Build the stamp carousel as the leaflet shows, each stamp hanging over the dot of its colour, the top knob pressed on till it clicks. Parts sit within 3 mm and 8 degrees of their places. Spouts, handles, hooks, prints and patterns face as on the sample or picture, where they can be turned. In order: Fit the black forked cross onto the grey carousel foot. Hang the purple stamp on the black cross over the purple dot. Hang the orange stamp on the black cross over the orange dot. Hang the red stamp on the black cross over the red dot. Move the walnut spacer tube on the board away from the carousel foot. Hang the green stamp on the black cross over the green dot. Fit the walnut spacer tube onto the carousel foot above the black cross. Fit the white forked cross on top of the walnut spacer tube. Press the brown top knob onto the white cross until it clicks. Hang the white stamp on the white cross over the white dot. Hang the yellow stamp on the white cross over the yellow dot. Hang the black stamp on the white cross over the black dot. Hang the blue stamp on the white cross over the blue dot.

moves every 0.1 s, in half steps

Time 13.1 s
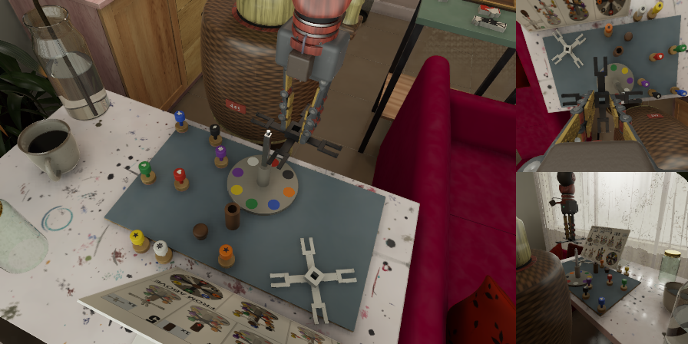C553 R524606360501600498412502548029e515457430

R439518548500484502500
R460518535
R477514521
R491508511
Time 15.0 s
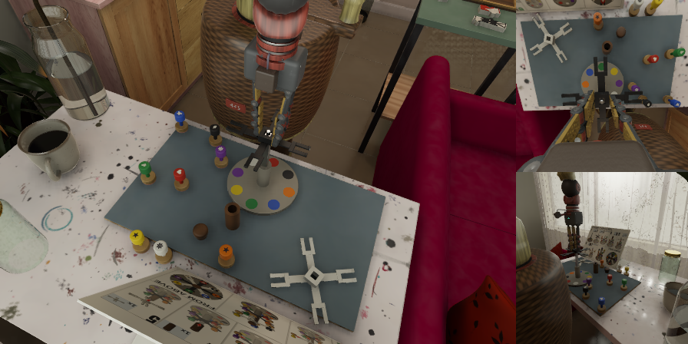C553 R512619369500600498408501539029e512460424

hold
hold
hold
hold
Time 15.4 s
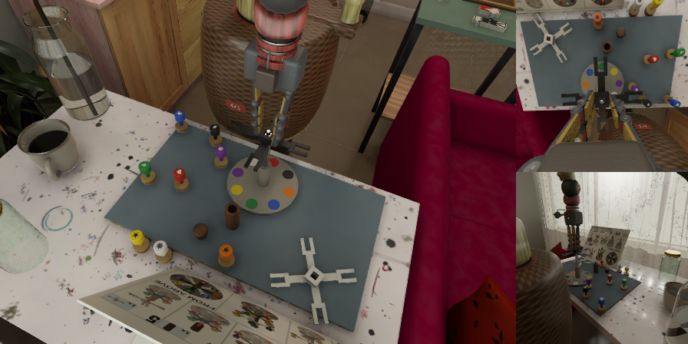C553 R512619369500600498408501539029e512460424

R498512502
R498530502
R500558502
R500576502
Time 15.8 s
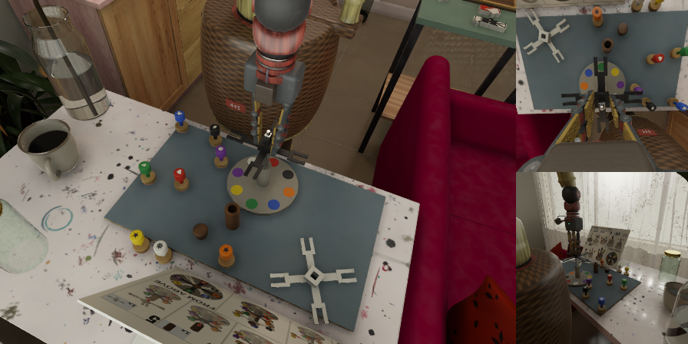C553 R512628369500600498408501539029e512463417

R500576502
R500560502
R498538504
R498520504
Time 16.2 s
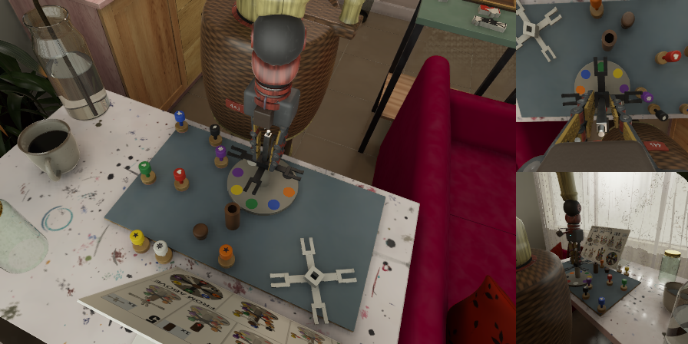C553 R512640369500600498408501539029e512472405

R500506502
R500500502
hold
hold
R498500504500500500512
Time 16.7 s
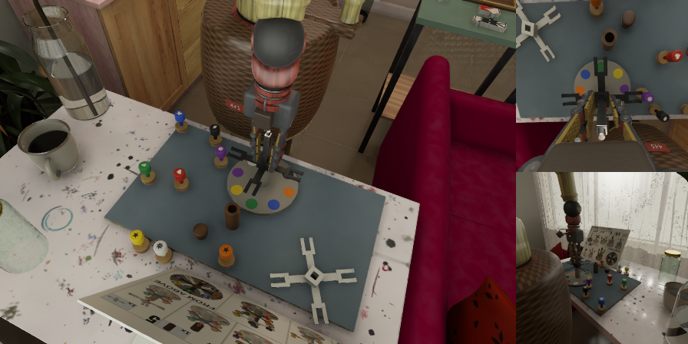C553 R512640369500600498408501539029e512472404

hold
hold
hold
hold
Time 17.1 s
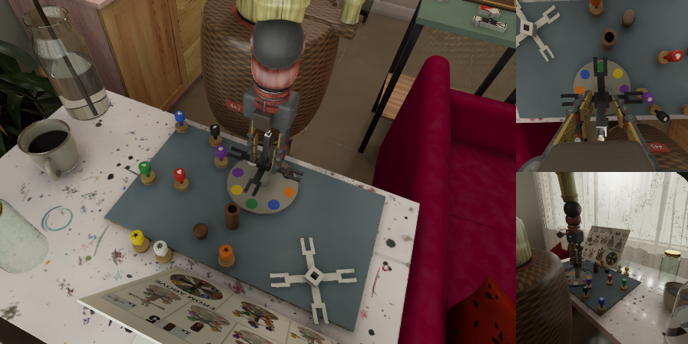C553 R512641369500600498408501539042e512473404

hold
R500496502
hold
hold
hold
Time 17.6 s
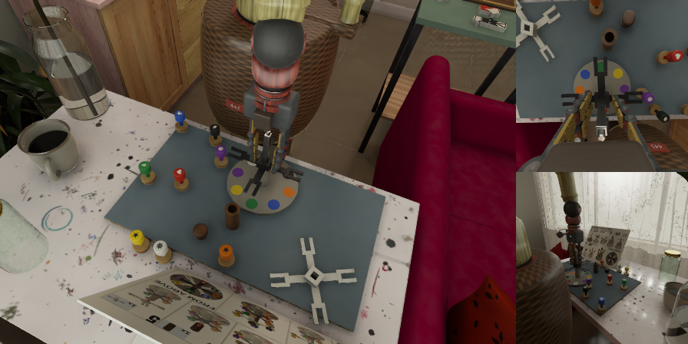C553 R512641369500600498408501539042e512473404

R500482502
R500464502
R498436502
R498414504
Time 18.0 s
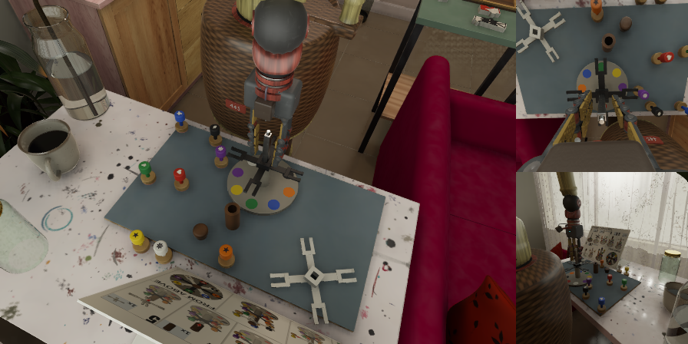C553 R512634369500600498408501539042e512468410

R498398502
R500396502500500500496
R498412506
R495432510502496500500
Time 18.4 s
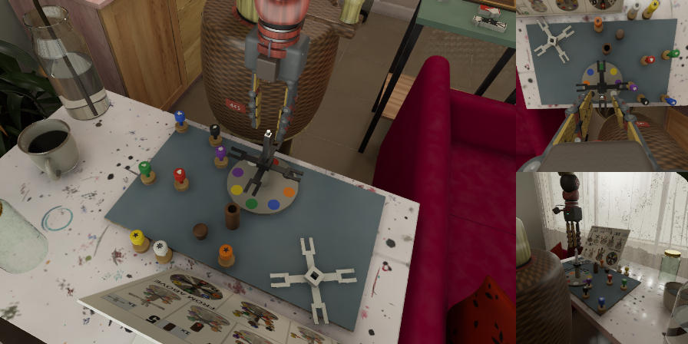C553 R512613369500600497408501538042e512458429

R486458525502490500500
R476478540502482500500
R465502556500468500500
R456522565500452500500
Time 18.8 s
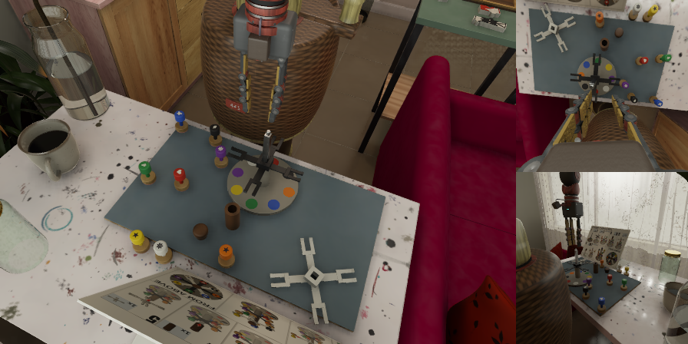C553 R506610378501600498402501521039e511455438

R450542563500436502500
R449556551500428502500
R450570535502424502500
R451576521502424504500e461538416
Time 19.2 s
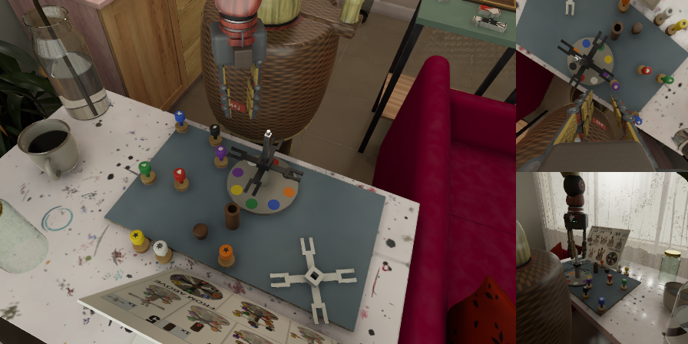C553 R496623387501600499405501470038e506458433

R454580505500430504500e456548407
R460582495498440502500e454554405
R465576490498458502500
R473562488498474502500
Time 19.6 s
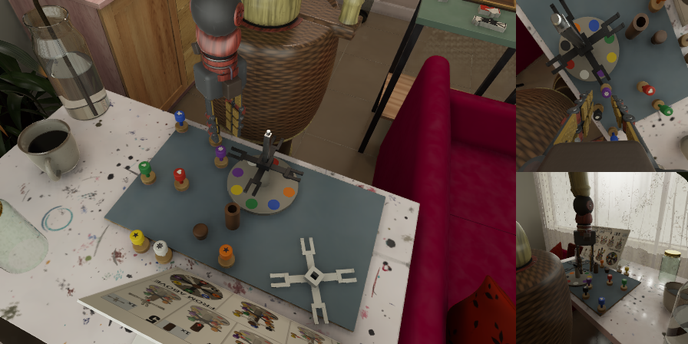C553 R488640385501600500422500437038e497469414

R483544491500488502500
R492528495
R496512498
R498502500498500500500
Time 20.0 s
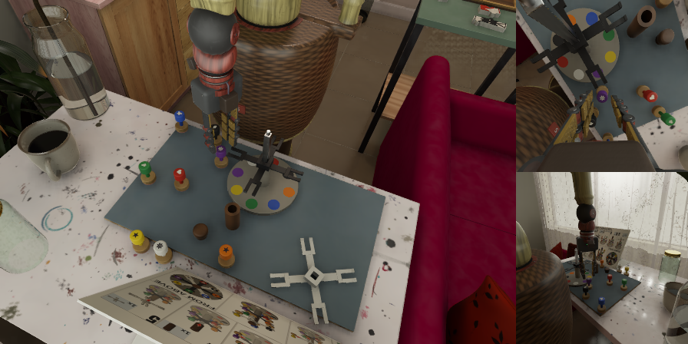C553 R486645384500600500424500435038e494474407

hold
hold
R498512502
R498528502
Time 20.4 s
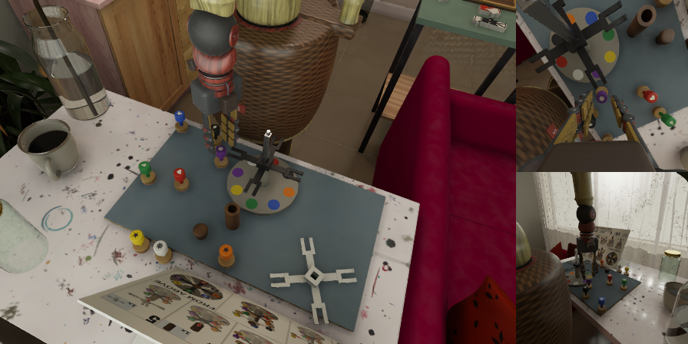C553 R486647384500600499424500435038e493475406

R498532502
R500524504
R500510502
R500502504
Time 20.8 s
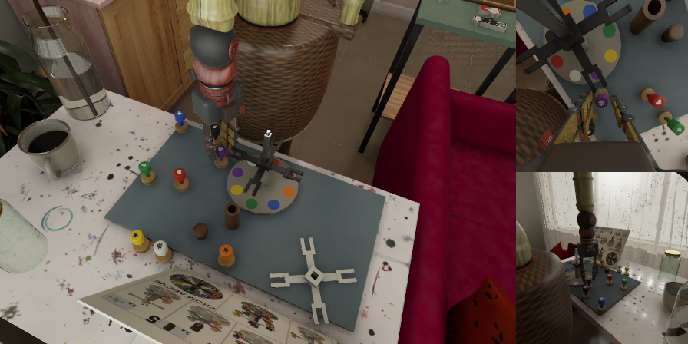C553 R486652383500600499424500434038e492480402

hold
R498498504500500500484
hold
hold
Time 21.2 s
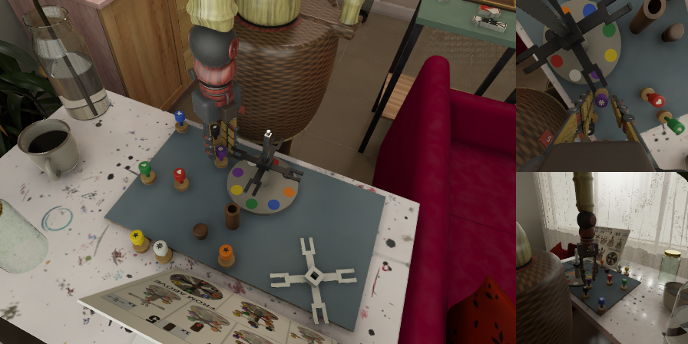C553 R486652384500600499424500435038e492480401

hold
hold
hold
hold
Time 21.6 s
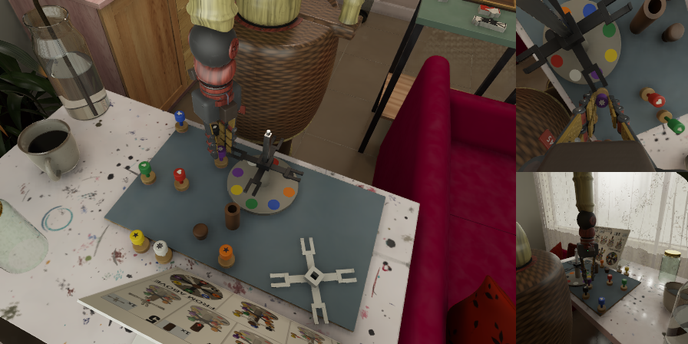C553 R486652384500600499424500434024e492480401

R500496502500500500495
hold
hold
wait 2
R498486502
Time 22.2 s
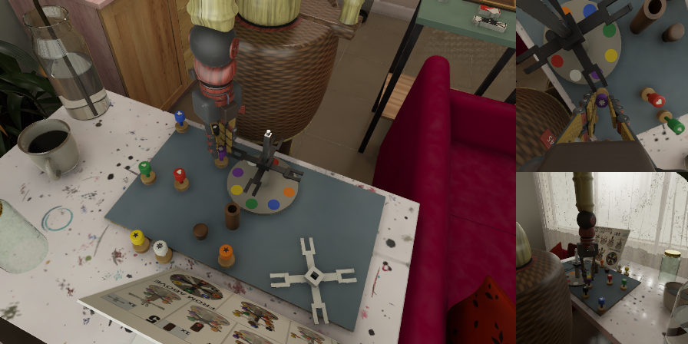C553 R486652384500600500424500434024e492480401

R498474502498496500500
R494460504498484500500
R492454506500468500500
R494450506502452500500
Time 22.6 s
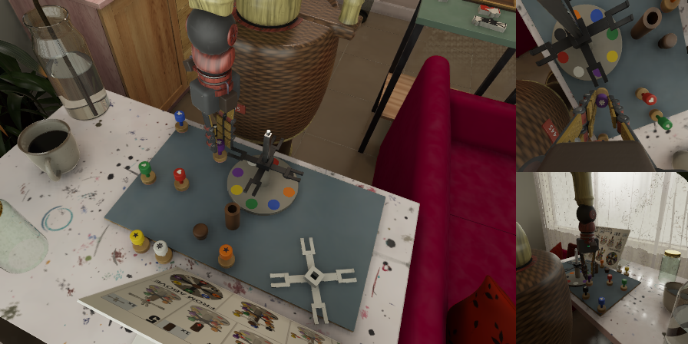C553 R485645384500600499433499426024e493474408

R500454500500442500500
R503466484500446500500
R504480476500458500500
R506494476500474500500
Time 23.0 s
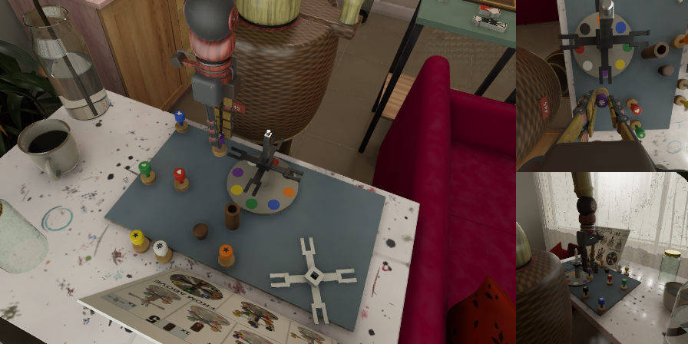C553 R486638382500600500464499407024e496470413

R509500483500486500500
R508502494
hold
hold
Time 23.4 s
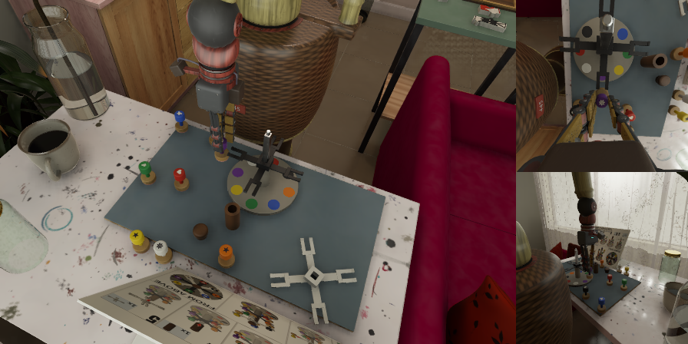C553 R487639379500600500470500405024e497470411

hold
hold
hold
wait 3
R508496497
